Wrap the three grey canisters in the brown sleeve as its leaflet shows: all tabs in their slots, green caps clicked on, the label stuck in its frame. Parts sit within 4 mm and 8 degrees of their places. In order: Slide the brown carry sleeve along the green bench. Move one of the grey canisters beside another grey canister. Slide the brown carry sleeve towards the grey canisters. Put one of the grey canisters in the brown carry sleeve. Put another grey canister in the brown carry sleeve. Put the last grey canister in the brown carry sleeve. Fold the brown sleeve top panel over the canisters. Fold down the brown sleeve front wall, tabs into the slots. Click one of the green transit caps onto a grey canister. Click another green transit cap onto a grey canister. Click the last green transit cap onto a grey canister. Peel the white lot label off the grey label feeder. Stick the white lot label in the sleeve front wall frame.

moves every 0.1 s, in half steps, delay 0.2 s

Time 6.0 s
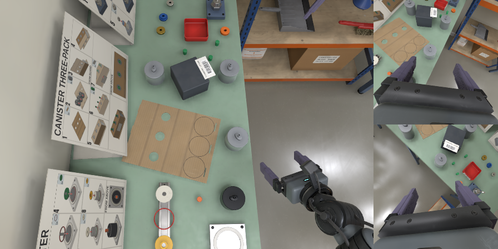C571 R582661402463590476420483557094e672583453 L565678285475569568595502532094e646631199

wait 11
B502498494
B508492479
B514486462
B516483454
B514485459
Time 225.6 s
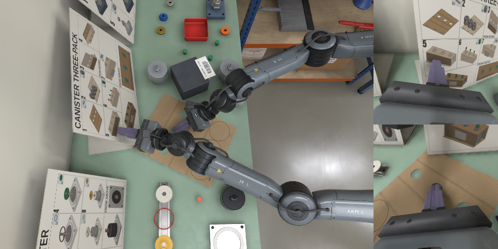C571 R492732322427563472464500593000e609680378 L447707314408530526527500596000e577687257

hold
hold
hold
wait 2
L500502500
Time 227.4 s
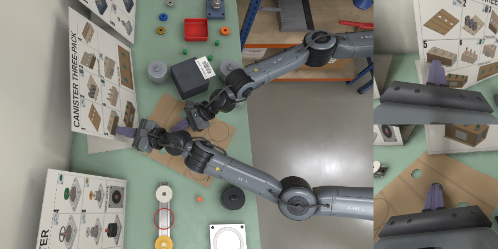C571 R491732323427562472464500593000e609680378 L445706314409531526528499596000e577684260

L491500492
L491500492
L489502491
L489502491
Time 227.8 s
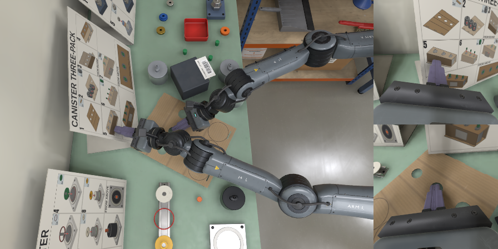C571 R491732323426562472464500593000e609680378 L444706314409532527528499596000e577683262

L489502491
L489502491
L488500489
hold
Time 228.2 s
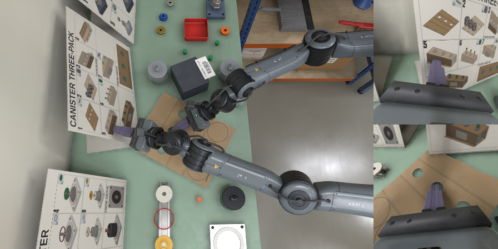C571 R491731322426561472464500593000e609681379 L444706315409532527528499596000e577681264

hold
hold
hold
hold
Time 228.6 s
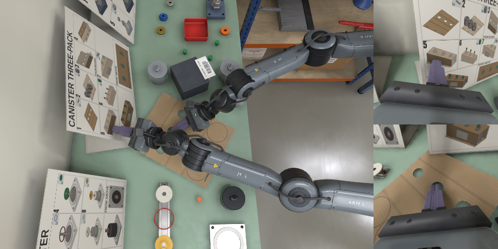C571 R491732322426561472464500593000e609681379 L443706314409532527528499596000e576680265

hold
hold
hold
hold
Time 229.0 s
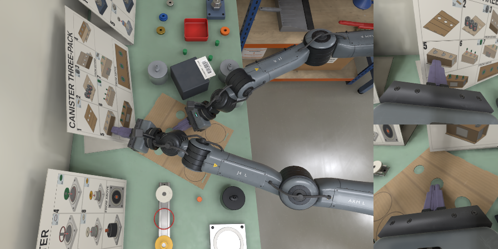C571 R492732322427562472464500593000e609680379 L442706314409531526527499596000e576680267

hold
hold
hold
hold
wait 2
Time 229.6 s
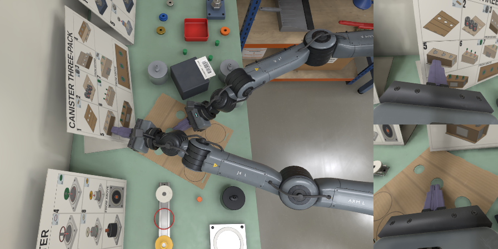C571 R492732322427563472464500593000e609680379 L442706314409531526527500596000e577680267

hold
hold
hold
hold
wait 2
